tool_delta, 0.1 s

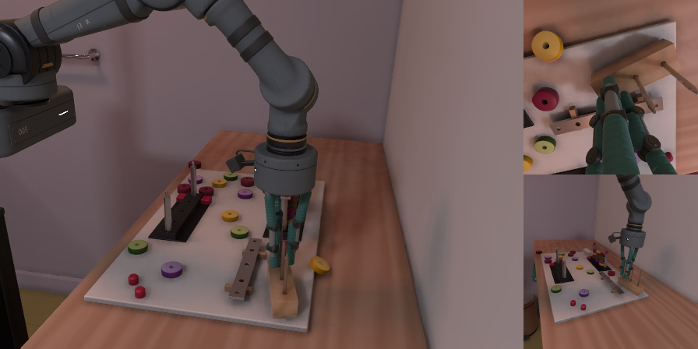R 47 435 695, 0 100 1, 34 1 -94, 18. Base. Camera 504, 1 38 93, 100 -3 0

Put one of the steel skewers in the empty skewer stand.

R500500500500500500482 B500500500
